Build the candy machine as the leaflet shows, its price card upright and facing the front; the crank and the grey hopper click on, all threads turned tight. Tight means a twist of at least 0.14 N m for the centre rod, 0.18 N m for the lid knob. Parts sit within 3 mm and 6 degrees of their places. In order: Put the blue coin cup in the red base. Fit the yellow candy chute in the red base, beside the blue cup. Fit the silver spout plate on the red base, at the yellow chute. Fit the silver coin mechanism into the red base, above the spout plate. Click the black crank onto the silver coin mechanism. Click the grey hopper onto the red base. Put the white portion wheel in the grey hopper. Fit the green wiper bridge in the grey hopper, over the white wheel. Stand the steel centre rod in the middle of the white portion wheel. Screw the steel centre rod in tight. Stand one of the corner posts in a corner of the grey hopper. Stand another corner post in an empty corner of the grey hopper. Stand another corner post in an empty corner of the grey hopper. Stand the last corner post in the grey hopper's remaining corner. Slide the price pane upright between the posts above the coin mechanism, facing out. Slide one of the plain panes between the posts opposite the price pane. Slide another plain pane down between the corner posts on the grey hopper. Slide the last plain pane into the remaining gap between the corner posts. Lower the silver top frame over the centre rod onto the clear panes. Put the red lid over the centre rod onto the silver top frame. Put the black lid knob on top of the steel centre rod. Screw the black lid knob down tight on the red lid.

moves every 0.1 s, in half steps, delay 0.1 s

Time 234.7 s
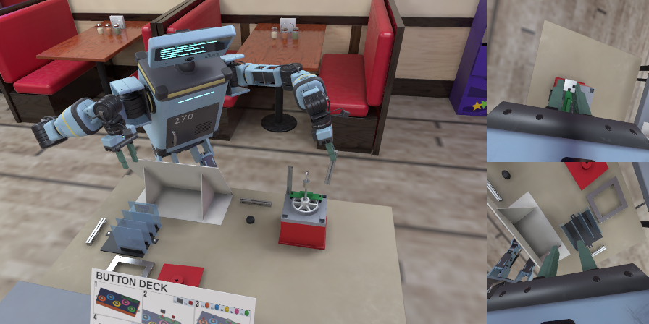C535 R393684511515598491447500415035e316662534 L573691522534592479480485403018e544649610

L497448501
L499464502500502500500
L499492502
L499534502
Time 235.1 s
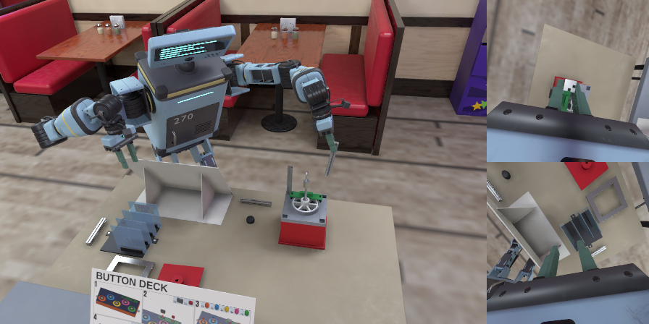C535 R392684511515598491447500415035e316662534 L573683522533592478479485403018e542645609

L499568502
L499582502501502498500e517532512
L499574502
L497556501
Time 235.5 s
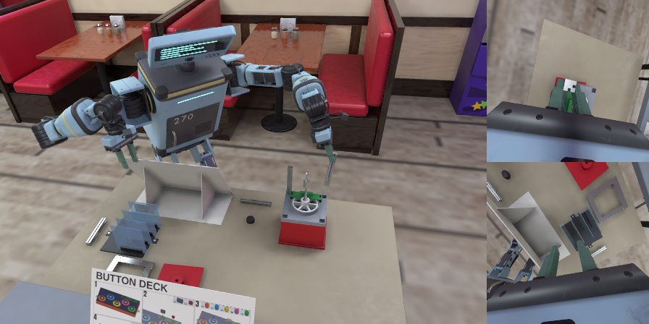C535 R393684511515598491447500415035e316662534 L573697523534592478478485404018e545651611

L498536499
L500516500
hold
hold
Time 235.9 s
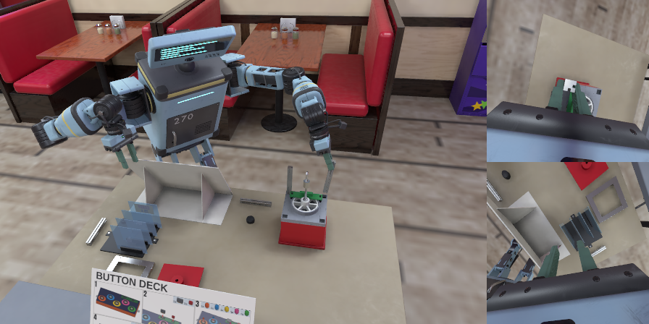C535 R393684511515598491447500415035e316662534 L573703523534592478478485404018e546654611

hold
L500500500
hold
hold
L500498500
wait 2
L498502495499500502500
L494506492
L493512489499498502500
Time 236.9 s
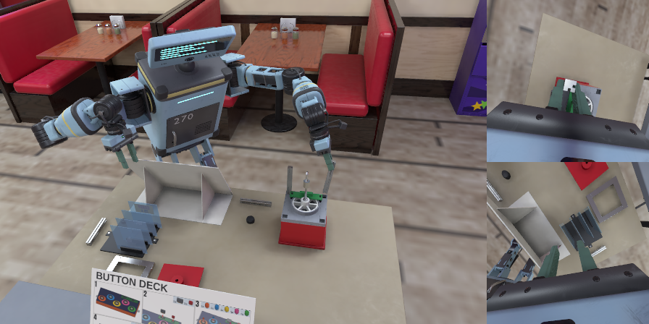C535 R393684511515598491447500415035e316662534 L572704522533592478478485404018e546655611

L491516489
L492516491500498500500
L497512497
L502508501
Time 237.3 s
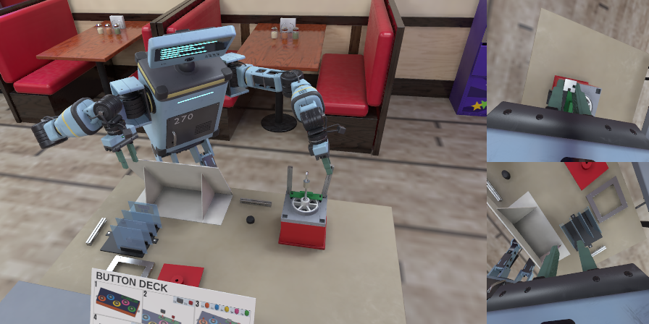C535 R393684511515598491447500415035e316662534 L571707520533592478480485403018e544656609

L504504501
L505502504499500502500
L507502504
L507502504501500498500
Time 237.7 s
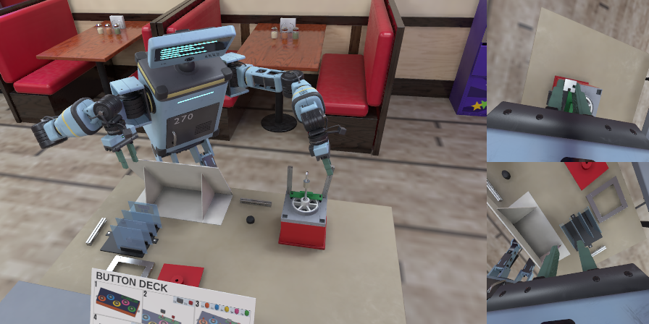C535 R393684511515598491447500415035e316662534 L572708520532592478480484403018e545657609

L505502504
L504502501504500493500
L501502498508500488500
L494502494510498482500
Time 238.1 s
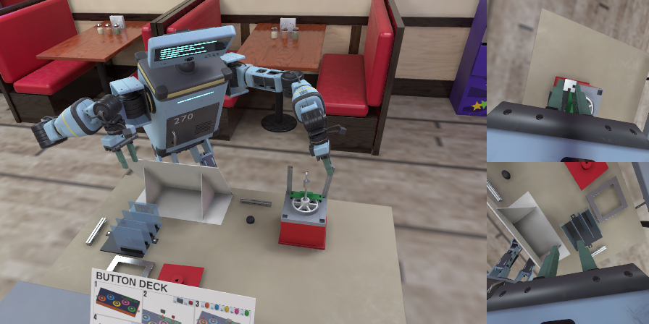C535 R392684511515598491447500415035e316662534 L572708521534592479479486403018e545657609

L490504492511498480500
L488504492512500483500
L487504494511500485500
L489504494508500488500
